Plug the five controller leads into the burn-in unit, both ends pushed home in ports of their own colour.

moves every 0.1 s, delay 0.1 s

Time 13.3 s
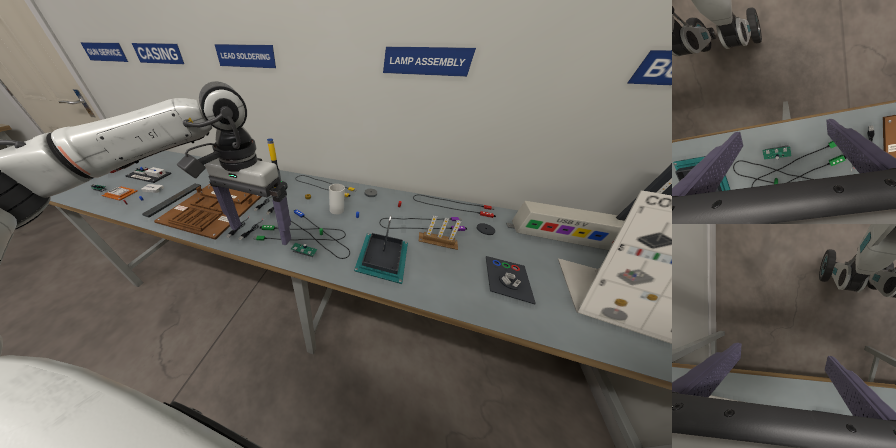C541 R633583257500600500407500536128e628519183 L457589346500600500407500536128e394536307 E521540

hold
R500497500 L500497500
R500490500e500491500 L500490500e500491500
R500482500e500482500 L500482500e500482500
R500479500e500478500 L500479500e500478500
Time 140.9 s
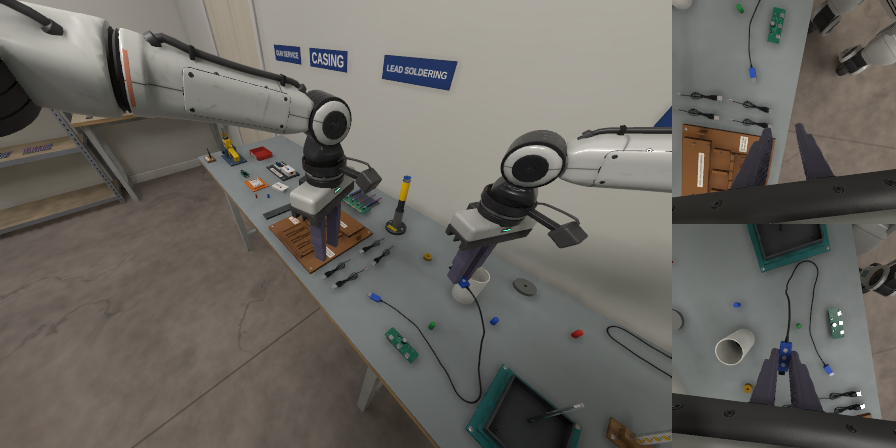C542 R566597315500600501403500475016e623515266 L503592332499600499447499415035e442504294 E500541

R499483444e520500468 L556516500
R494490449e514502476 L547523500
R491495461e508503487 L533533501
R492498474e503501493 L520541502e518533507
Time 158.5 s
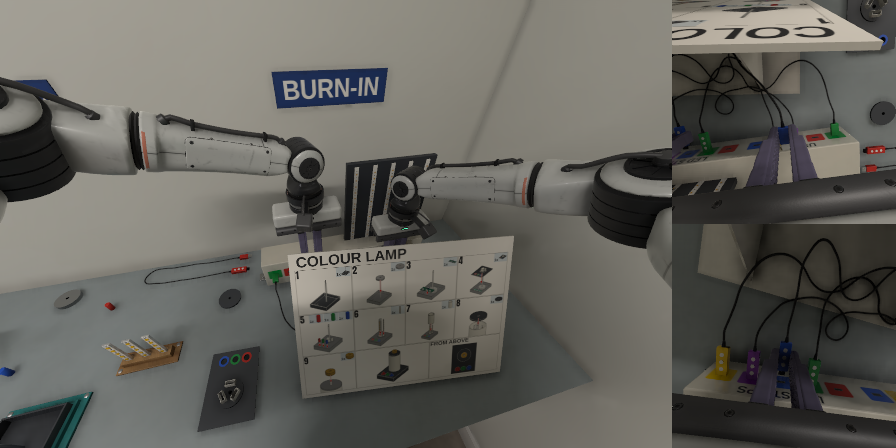C542 R539629353500600500403500476016e583534299 L487609337500600500403500476014e427518298 E500541

R497500507
R498499507
R499499507
R498500507
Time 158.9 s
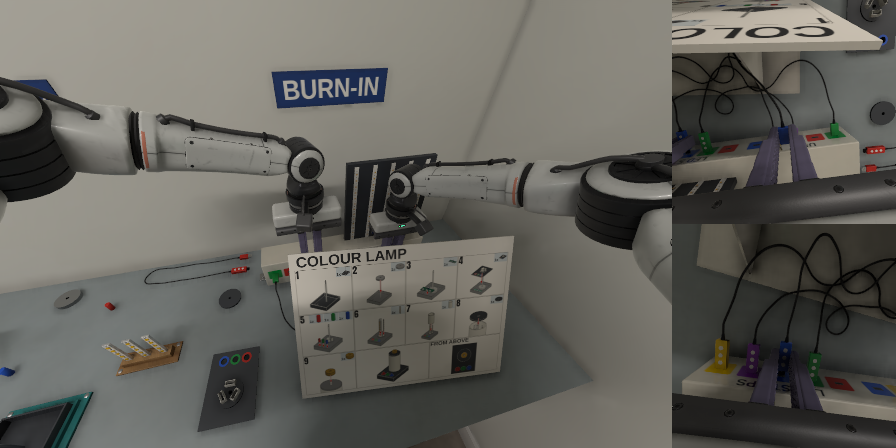C542 R538629356500600500403500477016e580535300 L487609337500600500403500476014e427518298 E500541

R498500509502500501500
R498500511504500501500
R497500513504500501500
R497500514504500501500
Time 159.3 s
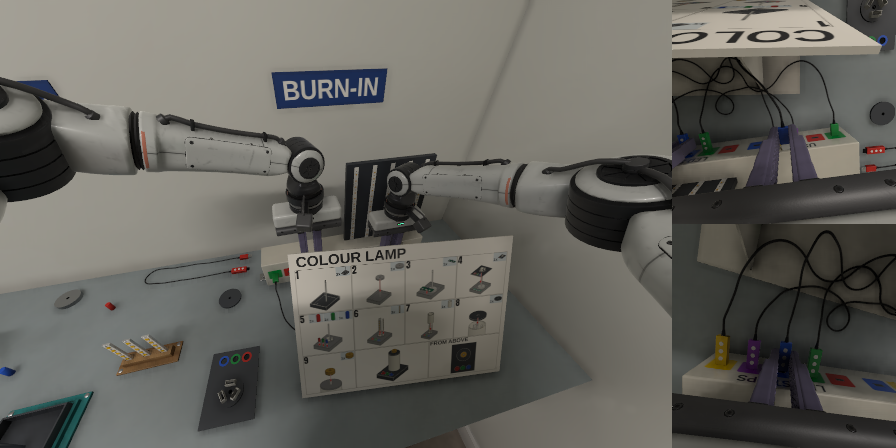C541 R538629358500600500403500476016e579536301 L487609338500600500403500476014e427518299 E500541

hold
hold
hold
R499500507503500501500
R500500503502500501500
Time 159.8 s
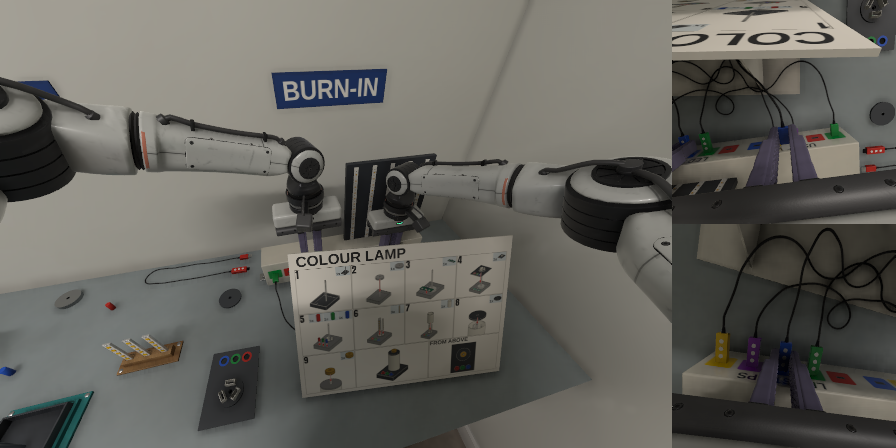C541 R538629358500600500403500477016e579537301 L487609338500600501403500476014e427518299 E500541

R500500500501500500500
R500500498500500500500
hold
hold
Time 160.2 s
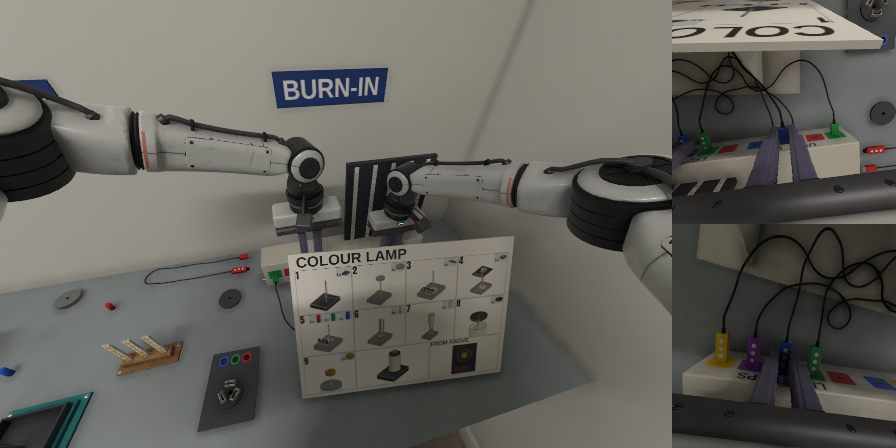C542 R538629357500600501403500477016e580536300 L487609337500600500403500476014e427518298 E500541

R500500498499500500516
hold
hold
hold
hold
